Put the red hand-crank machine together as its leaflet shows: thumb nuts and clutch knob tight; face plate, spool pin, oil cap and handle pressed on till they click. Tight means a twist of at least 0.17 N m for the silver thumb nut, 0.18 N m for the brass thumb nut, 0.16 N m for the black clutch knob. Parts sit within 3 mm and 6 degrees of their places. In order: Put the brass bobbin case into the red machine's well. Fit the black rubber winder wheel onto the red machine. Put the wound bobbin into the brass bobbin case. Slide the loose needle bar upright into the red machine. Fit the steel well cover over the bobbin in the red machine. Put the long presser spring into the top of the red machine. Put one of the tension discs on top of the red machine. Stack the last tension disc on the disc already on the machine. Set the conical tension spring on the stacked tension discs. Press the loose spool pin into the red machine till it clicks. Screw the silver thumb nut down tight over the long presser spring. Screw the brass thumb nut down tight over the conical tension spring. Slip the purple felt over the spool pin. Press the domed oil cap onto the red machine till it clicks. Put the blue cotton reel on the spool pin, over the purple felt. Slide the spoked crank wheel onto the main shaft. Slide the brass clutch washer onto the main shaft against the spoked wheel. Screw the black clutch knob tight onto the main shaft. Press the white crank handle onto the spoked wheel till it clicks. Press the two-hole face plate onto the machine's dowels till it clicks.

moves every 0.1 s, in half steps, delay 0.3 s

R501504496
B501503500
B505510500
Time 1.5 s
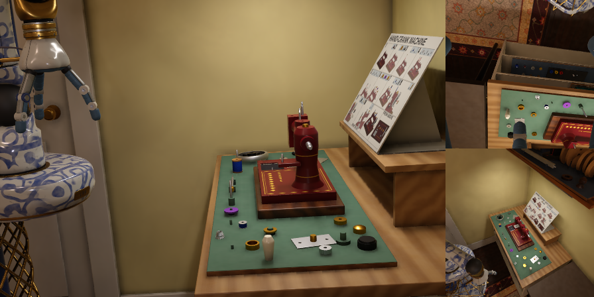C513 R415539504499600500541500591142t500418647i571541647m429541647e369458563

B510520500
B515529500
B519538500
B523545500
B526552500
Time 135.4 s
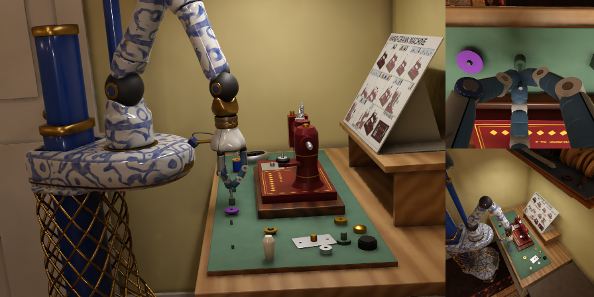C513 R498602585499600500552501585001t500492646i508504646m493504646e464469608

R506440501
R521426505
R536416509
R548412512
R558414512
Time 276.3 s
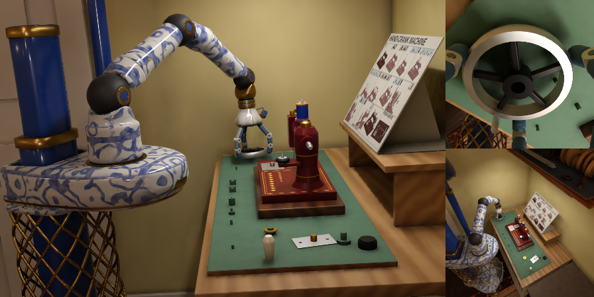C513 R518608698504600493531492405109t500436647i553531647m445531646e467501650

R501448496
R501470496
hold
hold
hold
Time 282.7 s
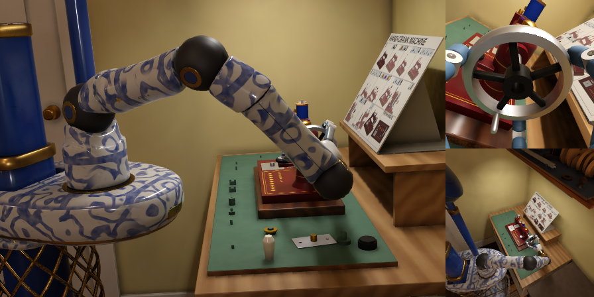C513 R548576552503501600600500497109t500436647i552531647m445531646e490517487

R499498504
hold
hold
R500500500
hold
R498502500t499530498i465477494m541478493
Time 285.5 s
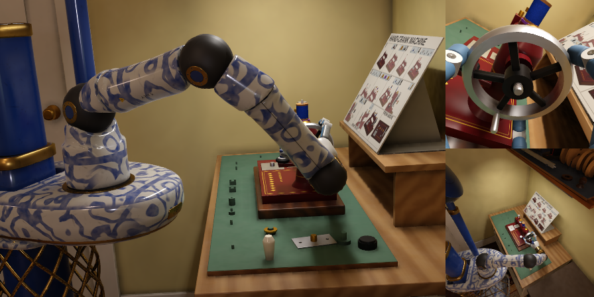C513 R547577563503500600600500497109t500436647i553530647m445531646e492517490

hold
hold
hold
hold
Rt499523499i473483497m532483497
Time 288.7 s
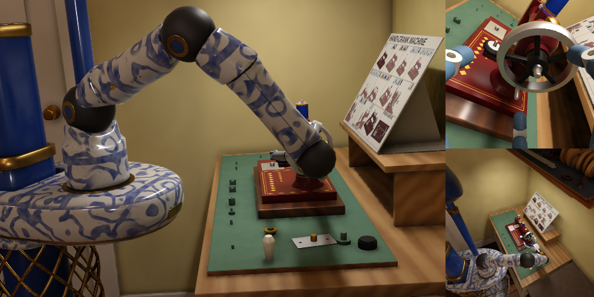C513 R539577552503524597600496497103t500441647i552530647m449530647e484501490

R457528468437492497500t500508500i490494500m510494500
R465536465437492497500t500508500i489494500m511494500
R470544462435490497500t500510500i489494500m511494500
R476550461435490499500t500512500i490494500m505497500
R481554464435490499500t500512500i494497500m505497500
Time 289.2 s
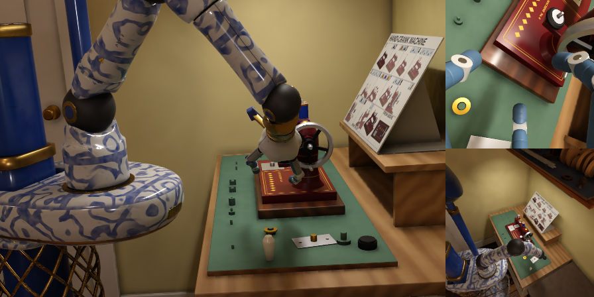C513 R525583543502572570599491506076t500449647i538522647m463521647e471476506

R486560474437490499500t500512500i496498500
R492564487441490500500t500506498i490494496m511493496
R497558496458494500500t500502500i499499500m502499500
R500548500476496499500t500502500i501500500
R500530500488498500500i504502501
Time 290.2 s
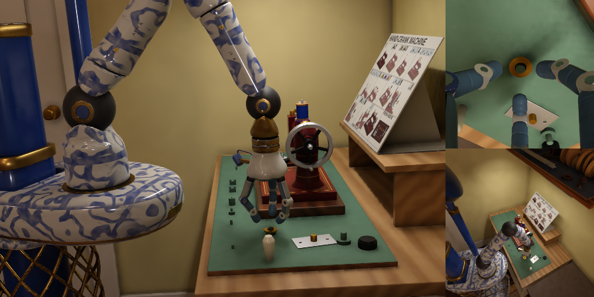C513 R518606531500600500597500523041t500471646i525514646m476514647e477474535

Rm499500500
R500504498
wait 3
R500518502
R502534502
R502538500
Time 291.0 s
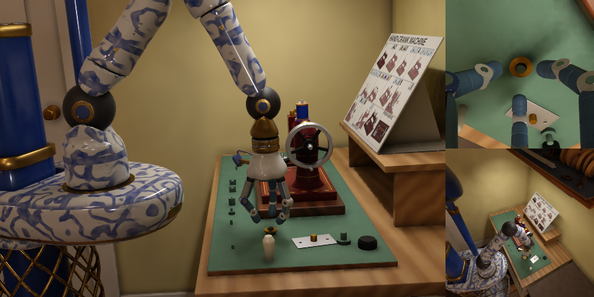C513 R518606531500600500597500523042t500471646i525514646m475514647e477474535

R500534500
R498522500
hold
hold
Rt500502500i498499500m503499500
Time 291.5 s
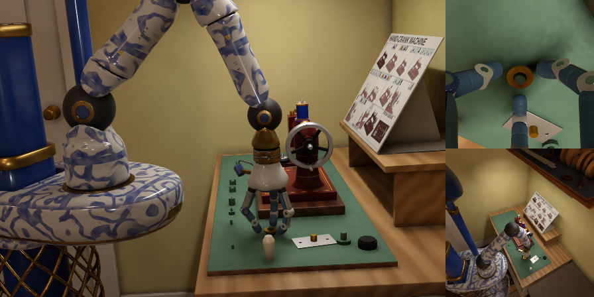C513 R519613531499600500597501523042t500471646i525514646m475514647e482478535

Rt500505500i496498500m505498500
Ri496498500
Rt500505500i496498500m505497500
Rt500505500i496498500m505497500
Rt500505500i496498500m505497500
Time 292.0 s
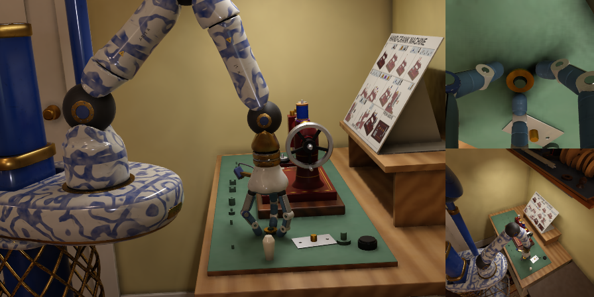C513 R519614531500600500597500523038t500473646i524513646m477513647e483479535

Rt500505500i496498500m505497500
Rt500501499i497498499m503498498
R500504500t500504498i493496497m508495496
Rt500508496i489494494m512493493
hold
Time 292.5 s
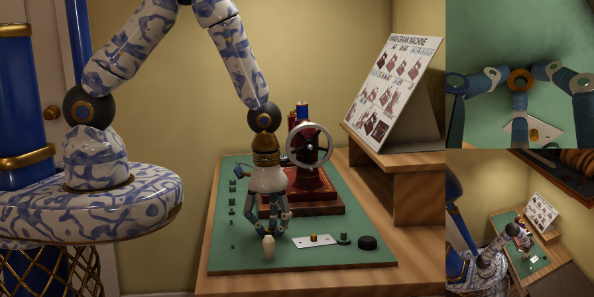C513 R519614531500600500597500523027t500479647i519511647m482511648e483479535

Rm511494495
hold
hold
hold
hold
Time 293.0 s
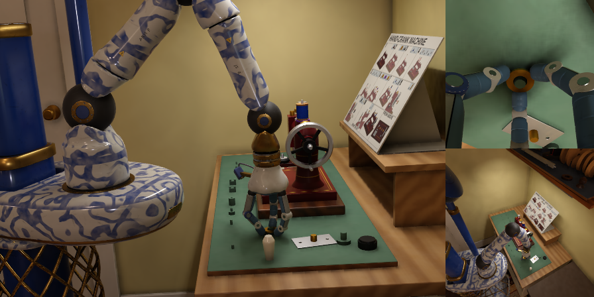C513 R519614531500600500597500523025t500480646i519510646m483510646e483479535

R504484501504500501500
R509464505514498500500
R522456513536496499500
R535452519560494498500e474504374
R545450520572492496500e481526361
R548448524576492494500
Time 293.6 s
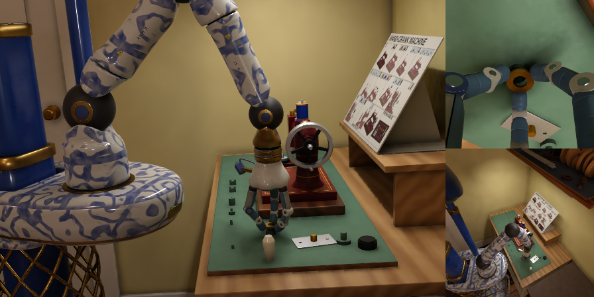C513 R519610532499600504597500523025t500480646i518510646m483510646e481477532

R550448525580494491500
R550450525581494491500
R550450525580494491500
R548452528579496489500
R549452530579498489500
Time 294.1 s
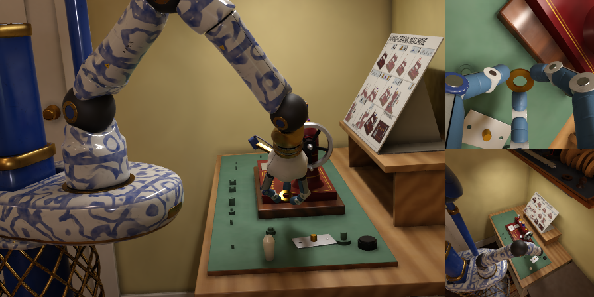C513 R530596540501580559595482524025t500480646i518510646m483510646e477485500

R547454532577500489500
R537464537565500491500
R528474541550500493500
R516486528530502496500
hold
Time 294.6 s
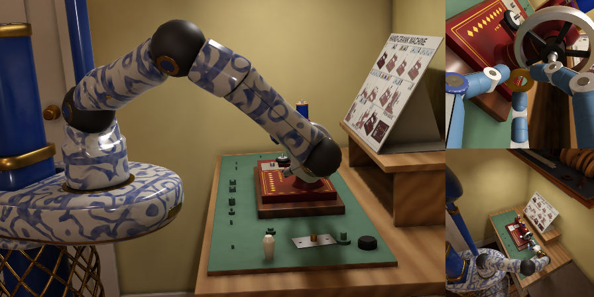C513 R543581549502524597592462507025t500480646i518510646m483510646e481513480

R500500502
R500502502502500500500
hold
hold
R499504506
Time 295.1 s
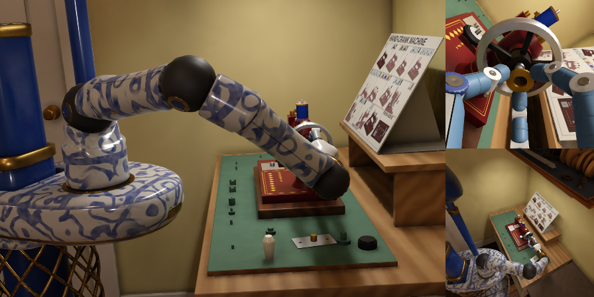C513 R547577555503501600591459498025t500480646i518510646m483510646e484525478

R500504512t500507497i492496497m509497496
R500502516t500506498i493497498m508497497
R500502518500502498500t500505498i494497498m507498497
R500502518i494497498m506497498
R499502518500500500500t500504499m505497498
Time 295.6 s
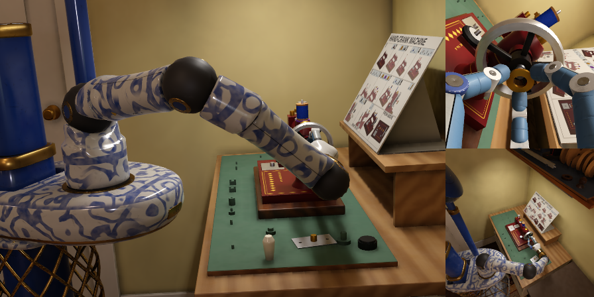C513 R547577556503500600591459498025t500480646i518510646m483510646e484526478

R500502514t500503499i495498498
hold
R500504502m504498498
hold
hold
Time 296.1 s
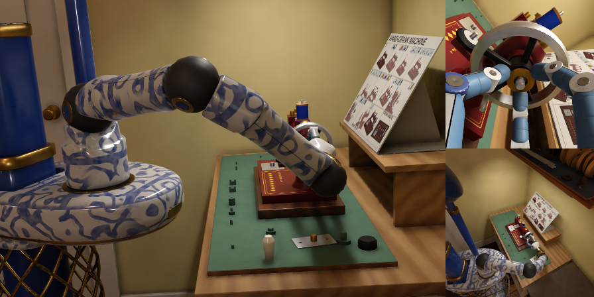C513 R547577561503500600591458497026t500480646i519511647m483511647e485525479

R502502502
R502500502
hold
R500498500
R498498500
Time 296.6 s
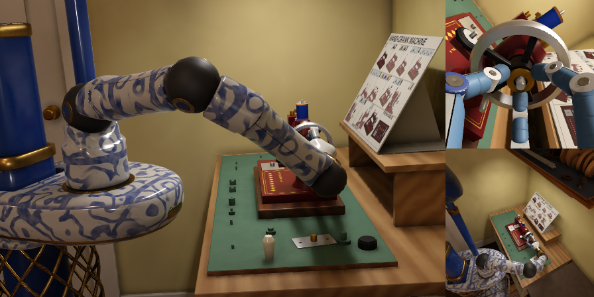C513 R547577561503500600591458497026t500479646i519511647m482511647e486526480

R496500503
R496502503
R498504502
R498506502
R500506502
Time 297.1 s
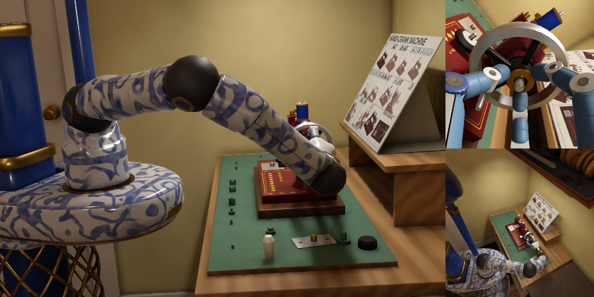C513 R547577561503500600591458497026t500480646i519511646m482511647e485525479

hold
R502502502
R501500504
R501500504
R501500504
hold
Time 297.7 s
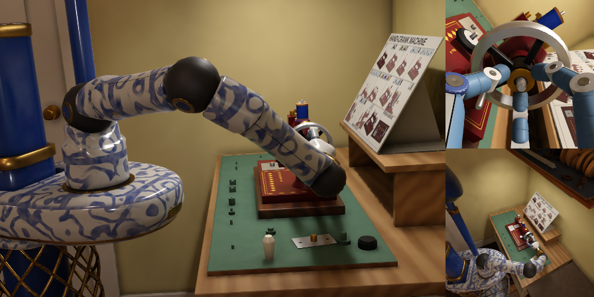C513 R547577562503500600591458497026t500480646i519511646m482511646e486526480

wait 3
Rt500503499i496499499m504498499
Rt500501500i498500500m501499500
Rt500499500i501500500m499500500
Ri501500500m499501500
Rt500498500i502501500m499501500
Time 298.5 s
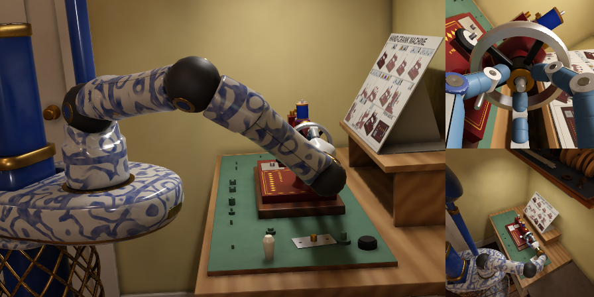C513 R547577562503500600591458497026t500480646i519511646m482511647e486526480

Rt500498500i502501500m498501500
Rt500498500i502501500m498501500
Rt500498500
Rt500499500
hold
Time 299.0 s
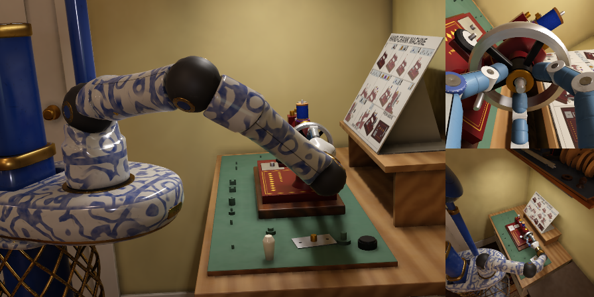C513 R547577562503500600591458497032t500477647i521512647m479512647e486526480

hold
hold
Rt500499500
R499502494498500500500t500496500i503502500m497502500
R501504478496500501500t500492500i507504500m493504500
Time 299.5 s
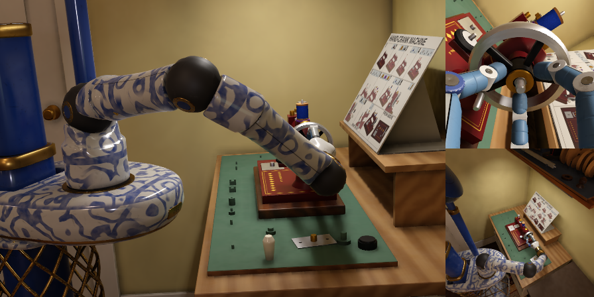C513 R547577562503500600591458497034t500475647i522512647m478512647e486526480

R506510459484500500500
R516522439462500499500
R523530430443498498500
R526532428435498497500
R528532427433498499500
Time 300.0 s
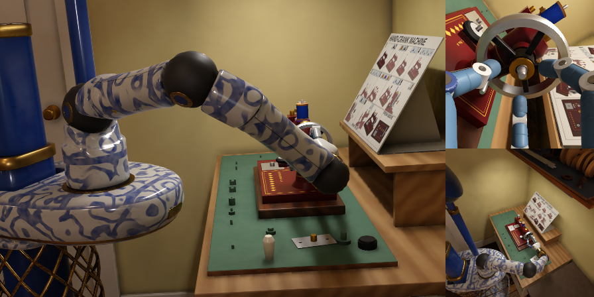C513 R548579556503509600591458501048t500468647i528516647m472516647e485523479

R528532427431498499500
R529534429431498499500
R529534429431498499500
R529536429431498499500
R529536431431496499500
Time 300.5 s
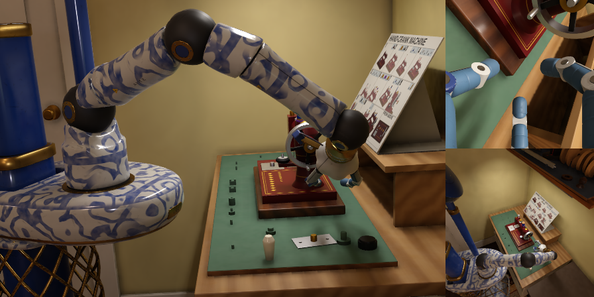C513 R555588536502562578590465526050t500467647i529516647m471516647e486506489

R529538431429496500500
R529542431431498499500
R526544440437498501500
R518544457454498500500
R511538474472498500500
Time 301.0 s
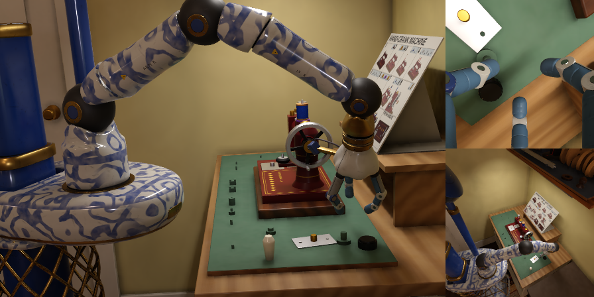C513 R562599515500596529589487544050t500467647i529516647m471516647e492498506

R504522487486500500500
hold
hold
hold
hold
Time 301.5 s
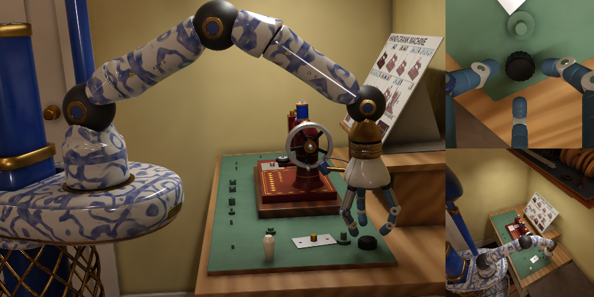C513 R566606506500600501588500547050t500467647i529516647m471516647e498502517

R500520500
R502536500498498502500
R502544500
R500538500500500500500
R500522498
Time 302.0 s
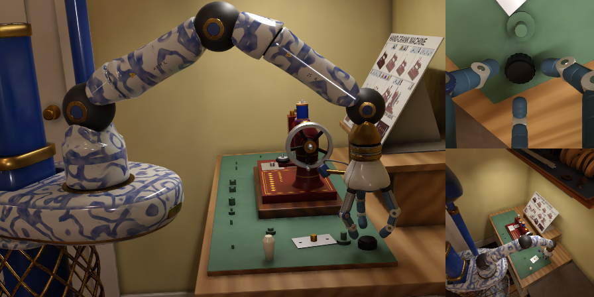C513 R566609506499600500588501547050t500467647i529516647m471516647e498502518

hold
hold
Ri499500500
hold
Rt500505500i496498500m504498500
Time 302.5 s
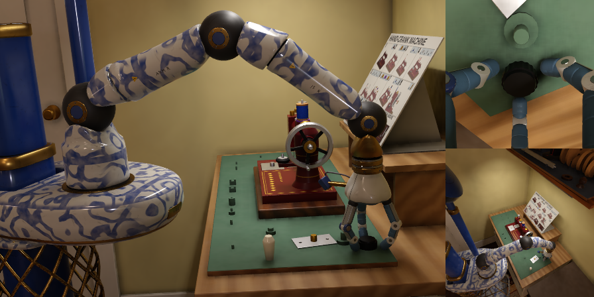C513 R566614506499600500588501547050t500467647i529516646m472516646e500507517

R498506500
Rt500505500
R498506500t500505500i495498500m505497500
Rt500505500i495498500
Rt500505500i495498500m505497500
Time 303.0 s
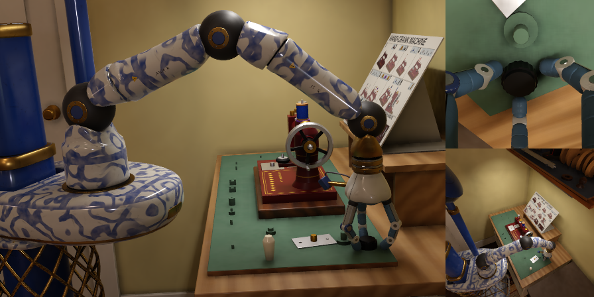C513 R566614506500600500588500547045t500472647i528515647m472516647e500507517

Rt500505500i495497500m506497500
Rt500500499i500499500
Rt500499499i500500499m507496499
hold
Rm507496499
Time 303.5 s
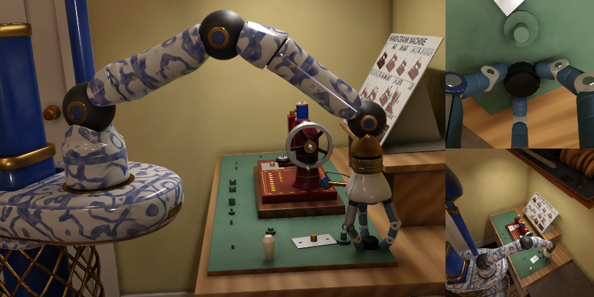C513 R567614506500600499588500547038t500477647i523514647m474515648e500507517

hold
Rm507496499
hold
Rm508495498
hold
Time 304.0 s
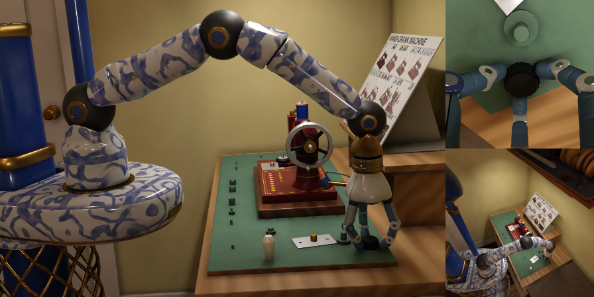C513 R567614505500600499588500547038t500475646i524514646m475515648e500506517

R496506503
Rm503498499
Rt500505499i494496498m508495497
Rt500509497i488493496m514493494
Rt500512495i485491493m518490491
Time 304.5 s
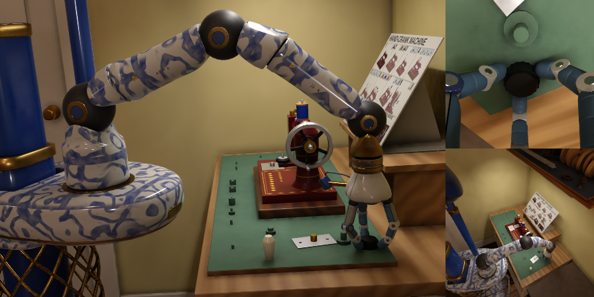C513 R567614506500600499588501547036t500475646i524514646m478513647e500507518

Rm517491492
hold
R498502500i486492494m516491493
hold
hold
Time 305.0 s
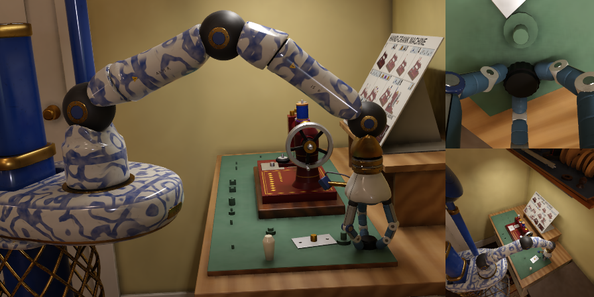C513 R566614506499600499588501547032t500477646i522513646m479512646e500507517

R497488505504500499500
R493472511512500500500
R486460528532502500500
R478456543552504499500
R473454550564504499500
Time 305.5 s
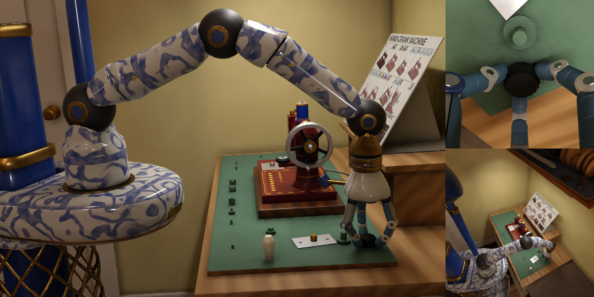C513 R566612507499600502588500547032t500477646i522513646m479511647e500506517

R471452554568502499500
R471452556569502501500
R470454559571502500500
R472454558571502500500
R470456557571502500500
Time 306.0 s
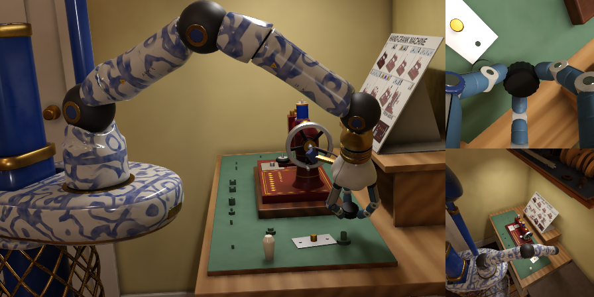C513 R560600521501588548589478539032t500477646i522513646m479511647e492502501

R470456559571502502500
R470456561571502502500
R473458564569502501500e488560459
R473462564565502501500i486491494m516493493
R480470557551500501500
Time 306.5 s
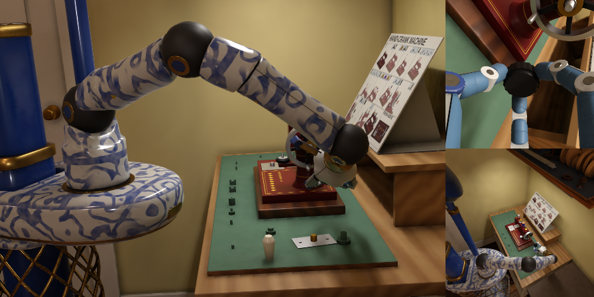C513 R552586538502544590590461517032t500477646i522513646m479511647e485511485

R488482546533500502500
R494494527516500502500
R497498510
R498502500502500500500
R500502500
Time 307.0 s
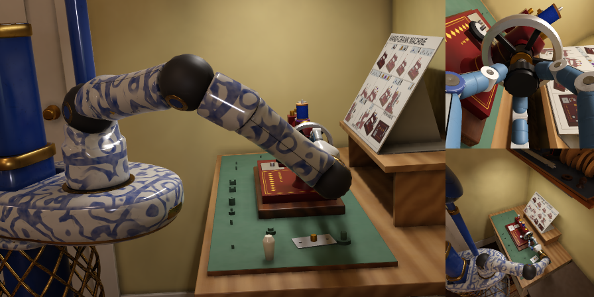C513 R547577553503502600591459499032t500477646i523513646m480512647e483524478

hold
R501504504
R501506508
R499504510502500498500
R499504510i485492493m515492493
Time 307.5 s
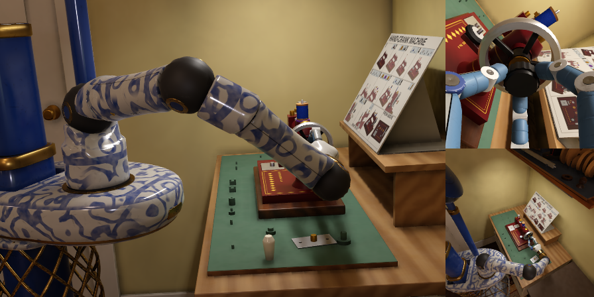C513 R547577553503501600591459498032t500477646i523513646m480512647e483525477

R499502510
R501502510
R501502510
R499502510
R499502510
